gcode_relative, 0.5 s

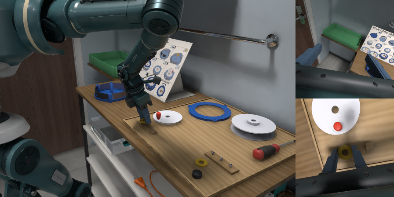R 252 -418 39, 24 -19 -95, -67 -74 -2, 35. L 451 265 417, 87 -31 -38, -34 -94 -1, 110. Base. Camera -541 -697 459, 88 30 -38, 32 -95 0

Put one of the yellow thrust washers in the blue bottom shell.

T1 G91 G1 X-0.1 Y-0.1 Z22.6 A0.0 B0.0 C0.0 S0.0
